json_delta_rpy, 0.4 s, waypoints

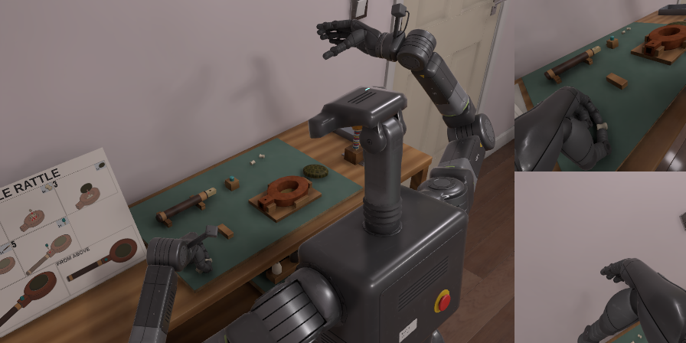R 468 -295 465, 64 72 -25, 77 -61 21, 96, tips 15 -12 123, 21 106 124, 4 106 125, -13 107 122, -28 104 102. L 445 118 10, -13 -42 -90, -91 40 -6, 2, tips 18 -33 107, 19 -55 109, 6 -43 75, -10 -40 66, -22 -39 59. Base. Camera -379 615 950, 64 -51 -57, -65 -76 -3

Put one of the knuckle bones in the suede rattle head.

{"right": {"position": {"x": 0.8, "y": 0.2, "z": -0.2}}, "left": {"position": {"x": 1.7, "y": -8.3, "z": 14.9}, "rotation": {"roll": 0.2, "pitch": -0.6, "yaw": -1.0}, "grip": 0.00, "thumb": {"thumb_x": -0.1, "thumb_y": -4.8, "thumb_z": -1.6}, "index": {"index_x": 1.2, "index_y": 4.3, "index_z": -2.2}, "middle": {"middle_x": 0.1, "middle_y": -0.1, "middle_z": -4.1}, "ring": {"ring_x": 0.0, "ring_y": 0.0, "ring_z": -3.0}, "little": {"little_x": 1.1, "little_y": -0.2, "little_z": -3.4}}, "base": {"forward": -0.1, "left": 0.0, "turn_left": 0.0}}
